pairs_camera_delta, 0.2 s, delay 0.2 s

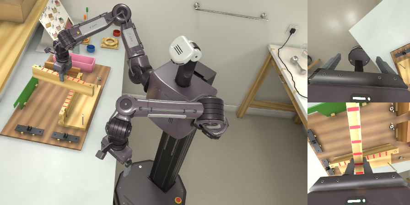R -491 -135 1572, -18 70 69, 27 -64 72, 24. L -149 231 1107, -17 70 69, -74 -55 38, 110. Base. Camera 1280, 17 -70 -69

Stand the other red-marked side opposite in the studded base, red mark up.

R: position x=+51 y=+0 z=-5 rotation rx=+5.8 ry=-23.0 rz=-22.8 grip=-24 | L: position x=-1 y=-1 z=+1 rotation rx=-0.1 ry=+0.0 rz=+0.1 | base forward=+0 left=+0 turn_left=+0.0
